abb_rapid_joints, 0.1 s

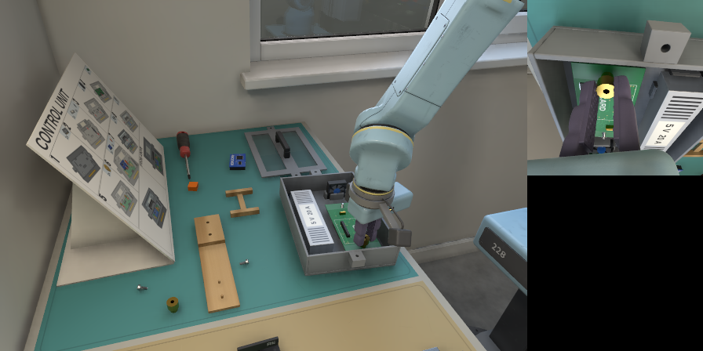R joints 7 33 -9 126 7 25 45, 451 -97 46, 0 0 -100, 98 20 0, 15. Torso joints 516. Base. Camera 739 308 495, -21 -80 -57, -97 25 1
MoveAbsJ [7.1,33.2,-8.7,126.2,7.2,25.0,44.9], vmax, fine, tool0;
g_MoveTo 15.4;
Set_torso [515.6];
Set_base [0.0,0.0,0.0];

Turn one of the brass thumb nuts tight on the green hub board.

MoveAbsJ [2.7,34.2,-15.1,126.0,16.6,26.0,64.9], vmax, fine, tool0;
g_MoveTo 0.0;
Set_base [0.0,0.2,0.0];
